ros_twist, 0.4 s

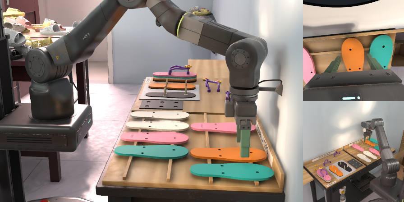R 667 -356 50, 3 0 -100, -1 -100 0, 82. Base. Camera 531 -1320 459, -9 95 -30, 100 9 -1

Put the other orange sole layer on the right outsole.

twist: {linear: {x: -0.001, y: 0.001, z: -0.012}, angular: {x: 0.00, y: 0.00, z: 0.00}}
gripper: {position: 0.082}
cmd_vel: {linear: {x: 0.000, y: 0.000}, angular: {z: 0.000}}
